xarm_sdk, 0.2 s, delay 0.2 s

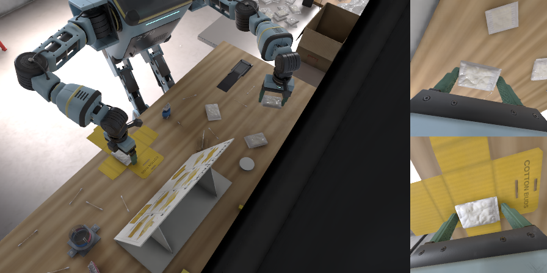R 498 -426 16, 1 1 -100, 97 24 1, 98. L 701 166 113, -1 -1 -100, -75 -66 1, 83. Base. Camera 1115 -645 1048, -39 42 -82, 64 76 8
right.set_servo_cartesian([497.7, -425.6, 16.3, 179.2, -0.2, 103.9])
right.set_gripper_position(759)
left.set_servo_cartesian([700.6, 166.0, 113.0, 179.2, 0.0, -48.6])
left.set_gripper_position(643)
base.move(0.0, 0.0, 0.0)

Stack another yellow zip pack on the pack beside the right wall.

right.set_servo_cartesian([499.1, -408.7, 74.5, 179.1, -0.2, 113.0])
left.set_servo_cartesian([700.3, 166.2, 112.9, 179.2, 0.0, -48.6])
left.set_gripper_position(623)
